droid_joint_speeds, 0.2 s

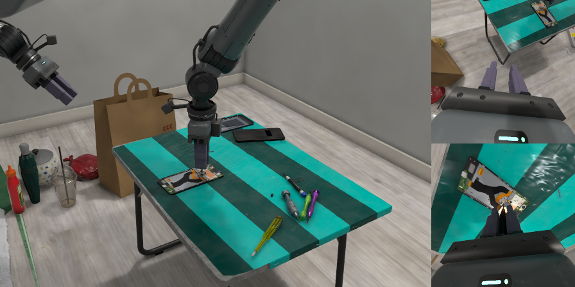R joints -14 84 -49 120 -33 -31 -162, 162 -410 48, 0 0 -100, 100 -6 0, 18. L joints 44 41 -87 113 -34 -16 -134, 319 -20 137, 3 -69 -72, -100 -4 0, 29. Torso joints 159. Base. Camera -843 -553 637, 88 10 -47, 11 -99 0

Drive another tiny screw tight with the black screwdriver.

[0.00, 0.00, 0.00, 0.00, 0.00, 0.00, 0.00, 1.00, 0.00, 0.00, 0.00, 0.00, 0.00, 0.00, 0.00, 0.69, 0.000, 0.000, 0.000, 0.00]
